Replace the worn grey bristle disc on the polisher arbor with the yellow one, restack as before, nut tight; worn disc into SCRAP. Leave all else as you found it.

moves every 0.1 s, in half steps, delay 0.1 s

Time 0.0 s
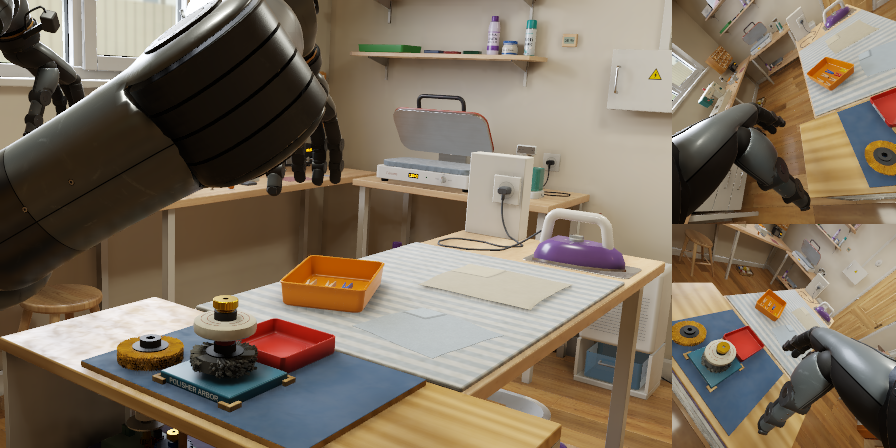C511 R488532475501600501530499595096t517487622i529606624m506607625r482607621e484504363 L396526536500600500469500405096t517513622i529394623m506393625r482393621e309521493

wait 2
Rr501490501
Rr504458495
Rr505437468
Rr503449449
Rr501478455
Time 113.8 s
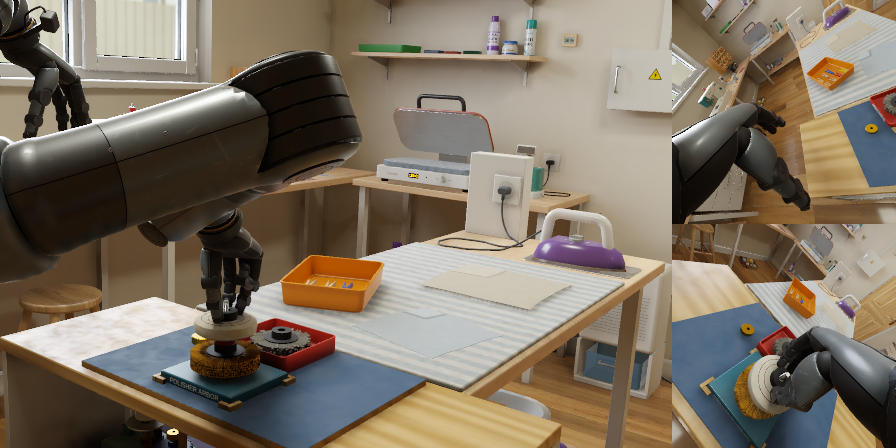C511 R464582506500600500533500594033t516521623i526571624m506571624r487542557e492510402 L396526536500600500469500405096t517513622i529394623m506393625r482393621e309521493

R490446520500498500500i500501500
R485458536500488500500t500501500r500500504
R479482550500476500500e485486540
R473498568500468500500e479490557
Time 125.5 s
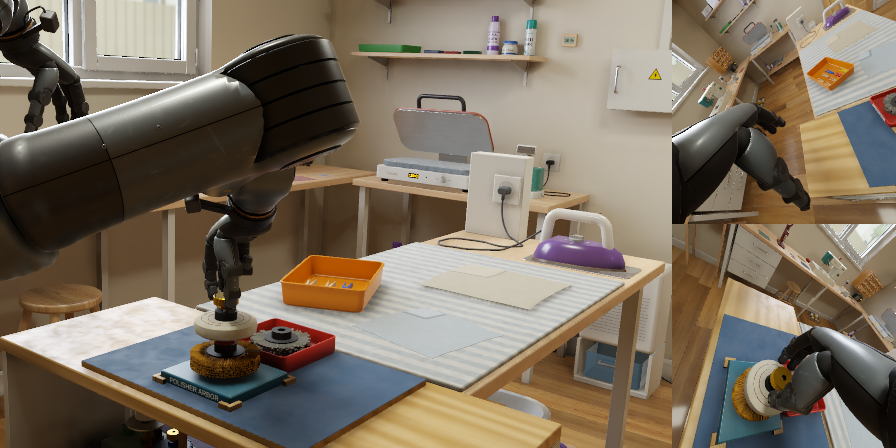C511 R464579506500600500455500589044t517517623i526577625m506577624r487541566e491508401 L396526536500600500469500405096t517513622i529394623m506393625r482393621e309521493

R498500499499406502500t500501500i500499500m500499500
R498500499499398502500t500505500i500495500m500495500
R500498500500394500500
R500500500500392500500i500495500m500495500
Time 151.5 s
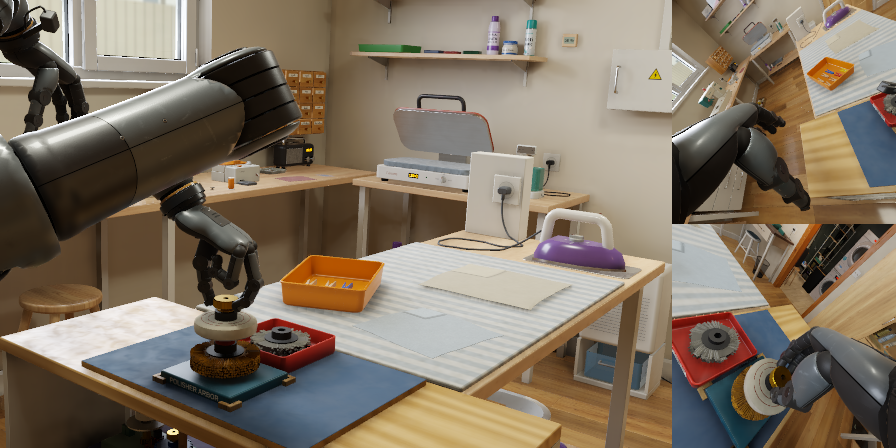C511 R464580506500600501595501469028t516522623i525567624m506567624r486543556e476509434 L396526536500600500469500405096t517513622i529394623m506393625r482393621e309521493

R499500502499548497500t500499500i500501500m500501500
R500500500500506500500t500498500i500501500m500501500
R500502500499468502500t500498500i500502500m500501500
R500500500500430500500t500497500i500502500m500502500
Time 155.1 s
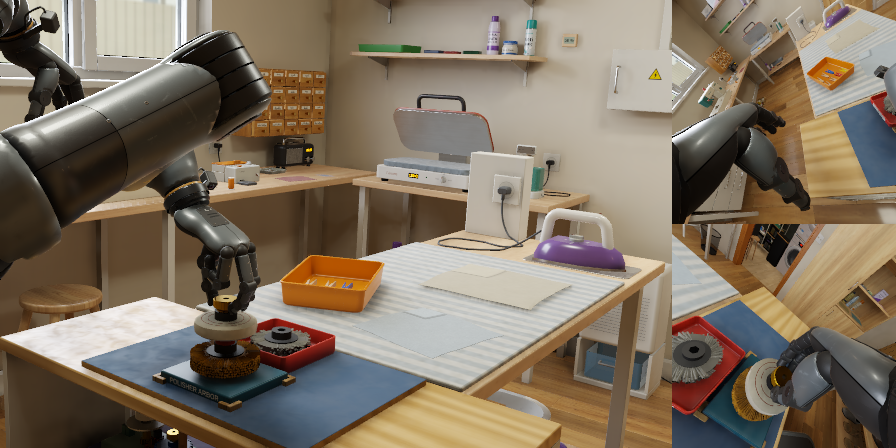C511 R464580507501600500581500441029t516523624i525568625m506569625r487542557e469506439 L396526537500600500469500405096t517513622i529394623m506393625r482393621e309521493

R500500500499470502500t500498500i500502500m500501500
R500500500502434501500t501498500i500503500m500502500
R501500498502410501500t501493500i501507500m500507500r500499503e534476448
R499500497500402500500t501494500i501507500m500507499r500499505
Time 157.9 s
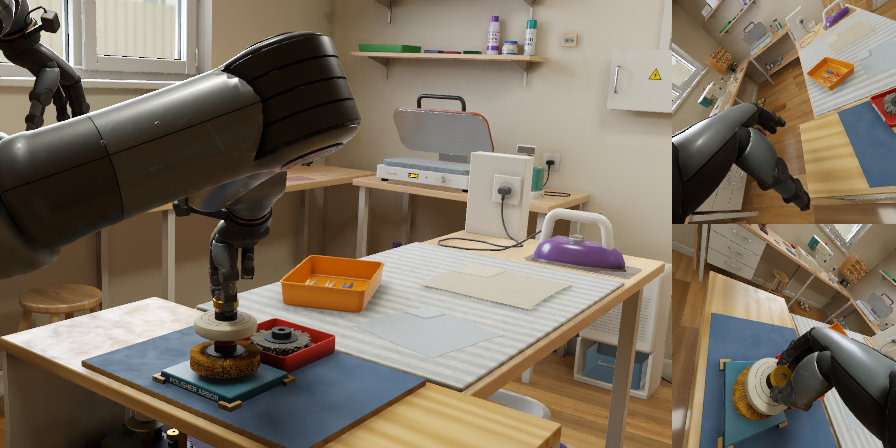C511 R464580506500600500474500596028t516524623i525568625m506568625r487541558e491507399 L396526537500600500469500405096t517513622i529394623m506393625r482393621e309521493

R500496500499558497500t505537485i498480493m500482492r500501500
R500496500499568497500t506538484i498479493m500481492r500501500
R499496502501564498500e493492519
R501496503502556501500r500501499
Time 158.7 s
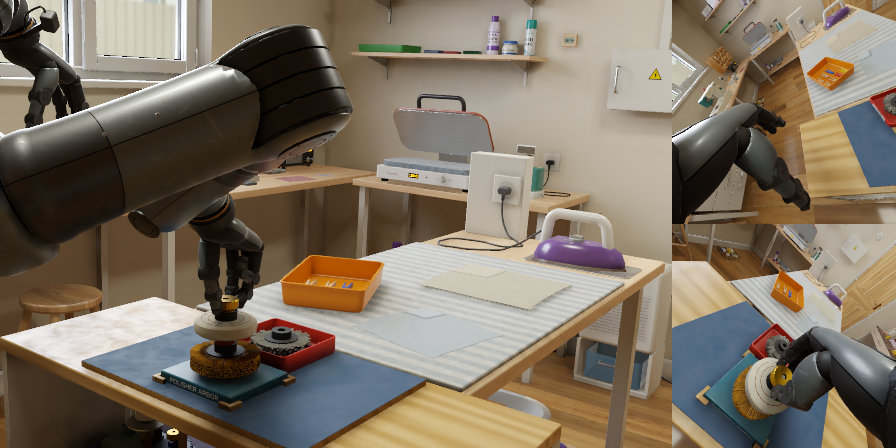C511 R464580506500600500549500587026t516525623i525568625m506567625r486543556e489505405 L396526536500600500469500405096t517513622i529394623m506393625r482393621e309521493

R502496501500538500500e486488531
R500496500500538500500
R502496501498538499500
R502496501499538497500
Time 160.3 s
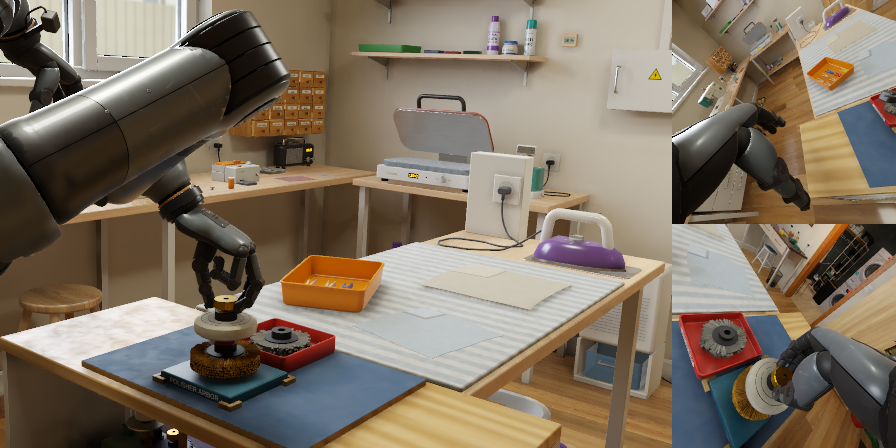C511 R464580507500600500599500488026t513525623i525567625m506568625r486543556e474501431 L396526537500600500469500405096t517513622i529394623m506393625r482393621e309521493

R500494500500514500500
R500494500500514500500
R500494500500514500500
R500494500500514500500
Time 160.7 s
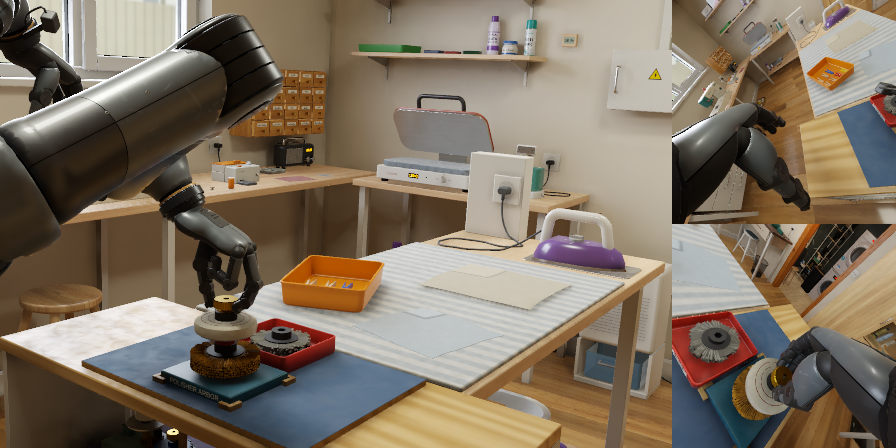C511 R464580507500600500597500477026t514525623i525567625m506568625r486543556e473502433 L396526537500600500469500405096t517513622i529394623m506393625r482393621e309521493

R500494500500514500500t512539483
R498498499500498500500
hold
hold
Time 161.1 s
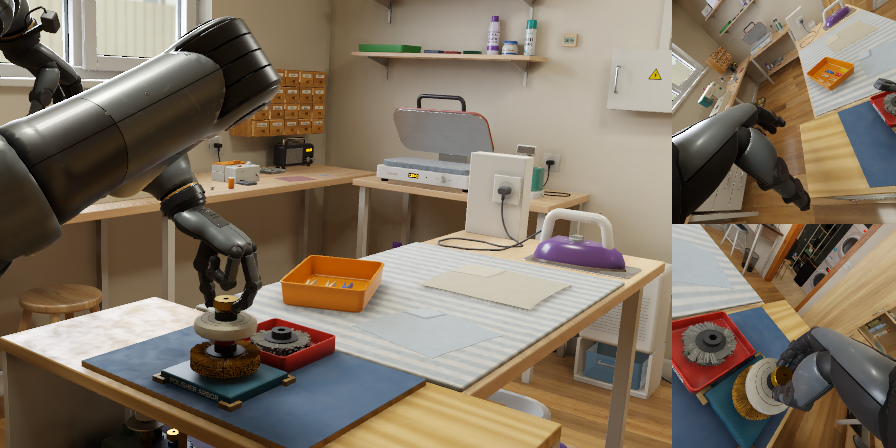C511 R464580507500600500596500472026t515525623i525567625m506568625r486543556e472503434 L396526537500600500469500405096t517513622i529394623m506393625r482393621e309521493

R500498500
hold
Rt507526492i499486496m500487495
Rt502506499i500497499m500497499
Rt500499500i500501500m500501500
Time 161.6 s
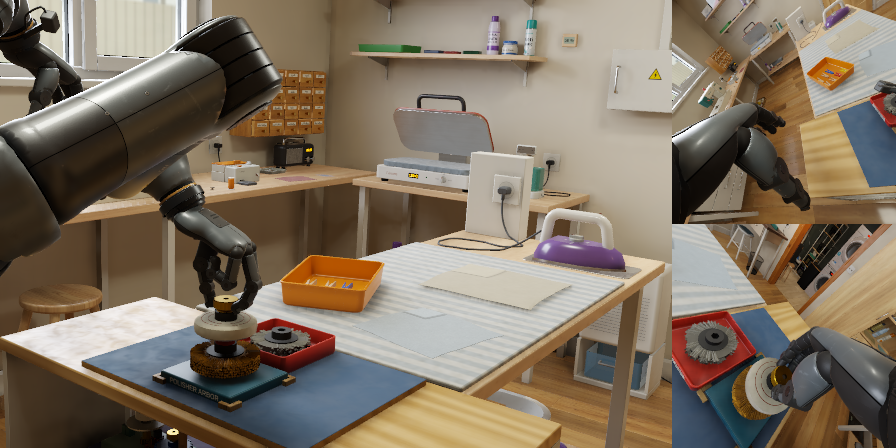C511 R464580507500600500596500474026t515525623i525568625m506568625r486543556e473502434 L396526536500600500469500405096t517513622i529394623m506393625r482393621e309521493

Rt500499500i500501500m500501500
R498500499500500500500t501499500i500502500m500501500
Rt501499500i500502500m500502500
R500496500t501495500i500504500m500504500r500499501
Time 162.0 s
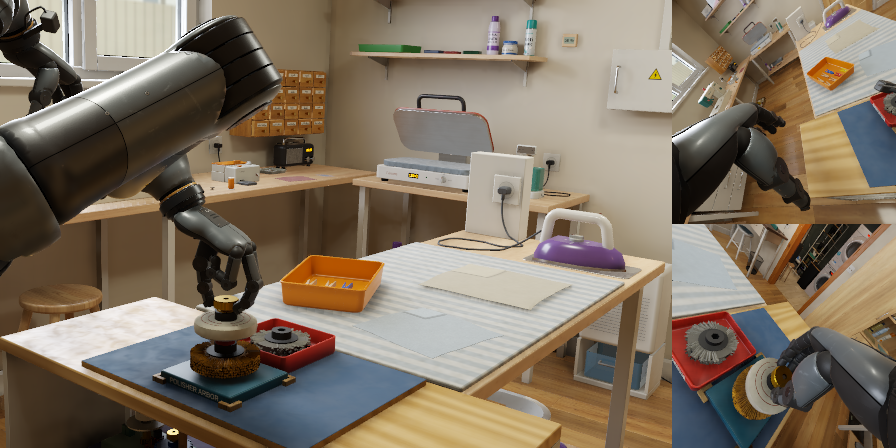C511 R464580507500600500596500474032t515522624i526570625m506570625r486543556e473502434 L396526537500600500469500405096t517513622i529394623m506393625r482393621e309521493

R500488500t501492500i501510500m500510499r500499505
R499474497t501488500i501513500m500513499r500497506
R499452497t501490500i501511500r500498507
R497434493500498500500t501500500i500499500m500499500r500499505
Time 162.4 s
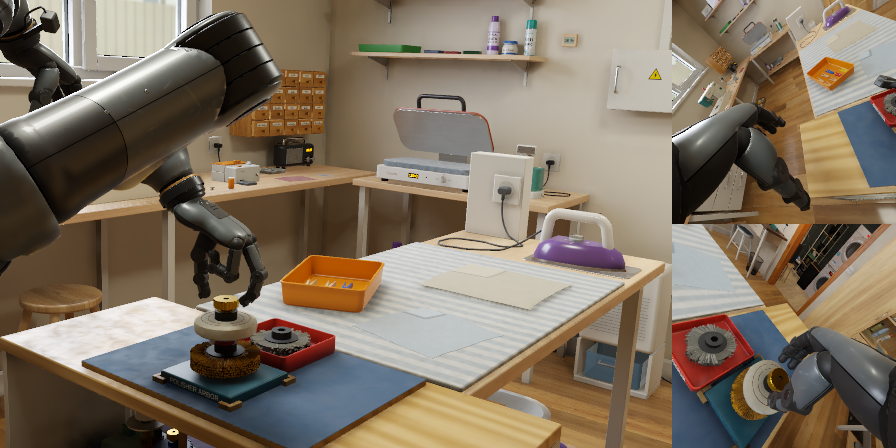C511 R464576507500600500596500474053t516513624i527582625m506582625r487541561e473501433 L396526537500600500469500405096t517513622i529394623m506393625r482393621e309521493

R493424484500488500500t500498500i500501500m500501500r500500504
R492420474500478500500t500493500i501507500m500507500e510464452
R490418463500470500500t500487500i501513500m500514500
R488420458498468499500
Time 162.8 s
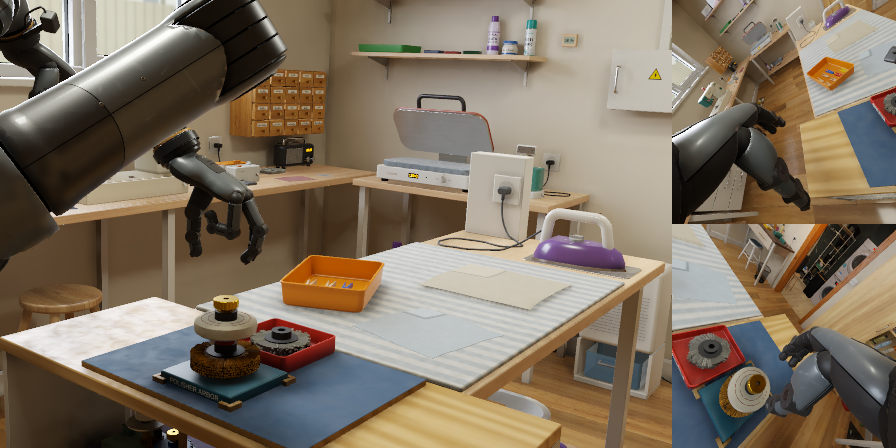C511 R463559503500600501599500485064t517507624i527587625m506587625r487540566e474495426 L396526537500600500469500405096t517513622i529394623m506393625r482393621e309521493

R488428462498472499500
R492442471499476502500
R494460482499484502500
R496478491500492500500
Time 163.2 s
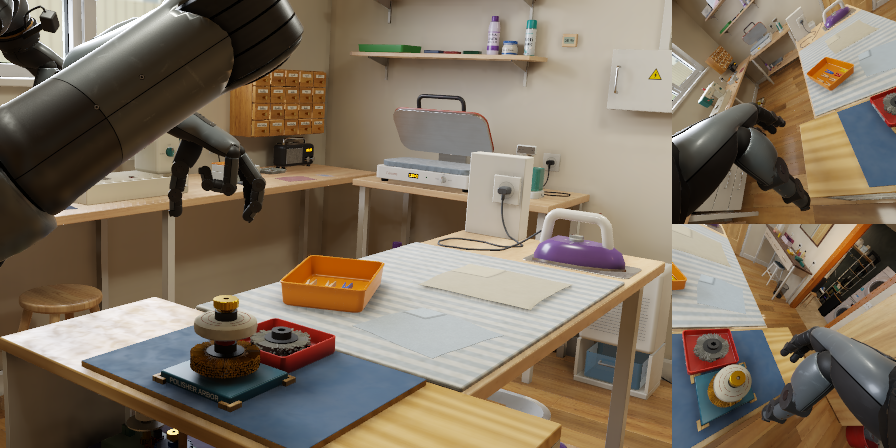C511 R461544495500600501600500505079t517499624i528594625m506595625r487540566e478491413 L396526536500600500469500405096t517513622i529394623m506393625r482393621e309521493

R498490496500496500500
hold
hold
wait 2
R500502500
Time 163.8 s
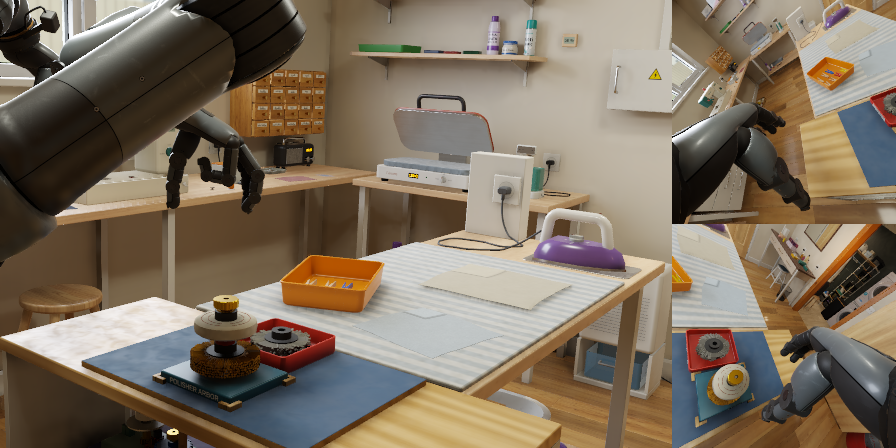C511 R460542494500600500600500508080t517499624i528594625m506595625r487540566e479491411 L396526536500600500469500405096t517513622i529394623m506393625r482393621e309521493

hold
hold
hold
hold
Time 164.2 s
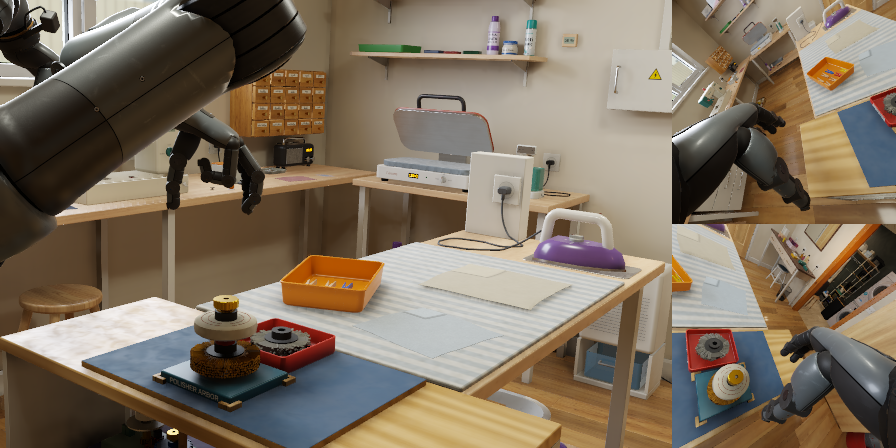C511 R460543494500600500600500508080t517499624i528594625m506595625r487540566e479491411 L396526536500600500469500405096t517513622i529394623m506393625r482393621e309521493

hold
hold
hold
hold
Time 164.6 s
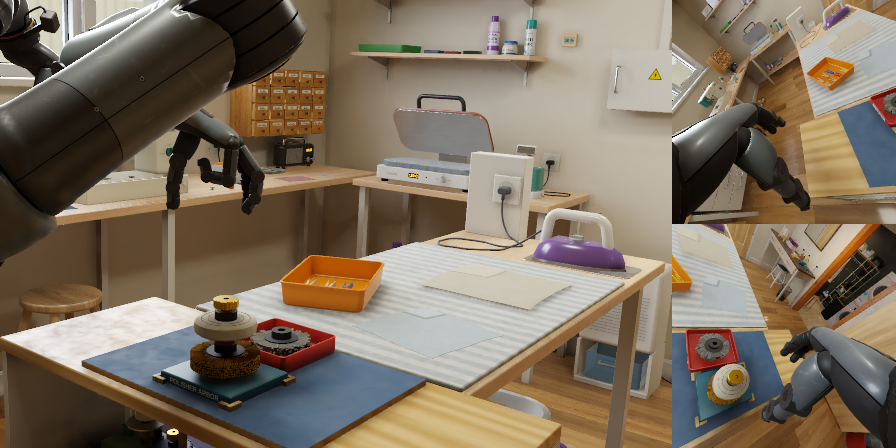C511 R460543494500600500600500508080t517499624i528594625m506595625r487540566e479491411 L396526536500600500469500405096t517513622i529394623m506393625r482393621e309521493

hold
hold
hold
hold
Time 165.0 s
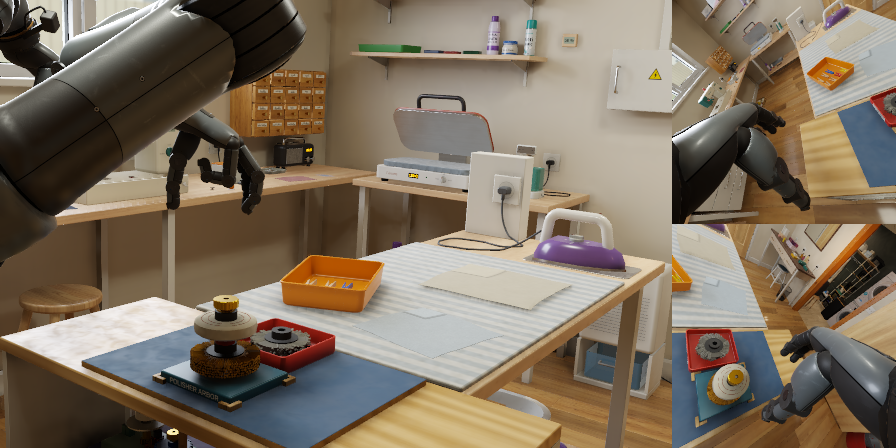C511 R460543494500600500600500508080t517499624i528594625m506595625r487540566e479491411 L396526536500600500469500405096t517513622i529394623m506393625r482393621e309521493

done
